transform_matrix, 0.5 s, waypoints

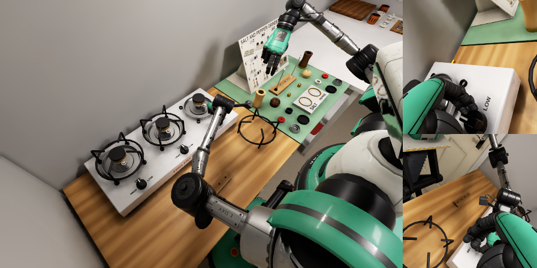R 422 -306 313, 0 0 -100, -26 97 0, 41, tips 15 19 125, 24 75 126, 7 75 126, -10 41 66, -21 39 59. L 498 -101 97, -4 3 -100, -76 65 5, 27, tips 17 -25 124, 24 -68 125, 7 -67 125, -10 -43 56, -22 -42 51. Base. Camera 152 379 790, 40 -43 -81, -71 -71 2
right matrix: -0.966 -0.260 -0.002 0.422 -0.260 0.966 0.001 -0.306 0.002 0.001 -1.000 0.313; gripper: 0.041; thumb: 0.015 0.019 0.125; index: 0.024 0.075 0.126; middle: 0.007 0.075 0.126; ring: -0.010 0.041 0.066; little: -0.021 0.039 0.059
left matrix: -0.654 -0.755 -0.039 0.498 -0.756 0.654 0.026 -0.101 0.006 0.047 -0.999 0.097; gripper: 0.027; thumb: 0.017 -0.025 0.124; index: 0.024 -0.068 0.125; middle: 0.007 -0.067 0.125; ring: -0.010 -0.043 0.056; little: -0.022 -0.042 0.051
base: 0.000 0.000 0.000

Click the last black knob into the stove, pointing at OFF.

right thumb: 0.015 0.019 0.124; index: 0.024 0.074 0.126
left matrix: -0.654 -0.755 -0.039 0.498 -0.756 0.654 0.026 -0.100 0.006 0.047 -0.999 0.076; gripper: 0.012; thumb: 0.019 -0.056 0.113; index: 0.022 -0.052 0.120; middle: 0.006 -0.053 0.119; ring: -0.011 -0.042 0.056
